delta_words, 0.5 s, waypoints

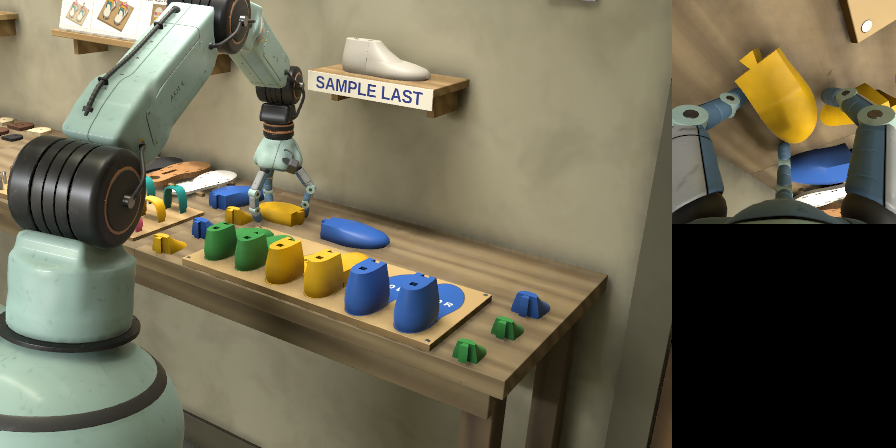R -100 538 1505, -1 100 1, -99 -1 15, 92, tips 0 -54 146, 47 27 146, -46 27 146. Base. Camera 552, 1 35 94, 100 -3 0

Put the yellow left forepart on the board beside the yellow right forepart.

R down 4 near 1 tipaway 0 close 32t500510500i492495500m509495500 B500500500
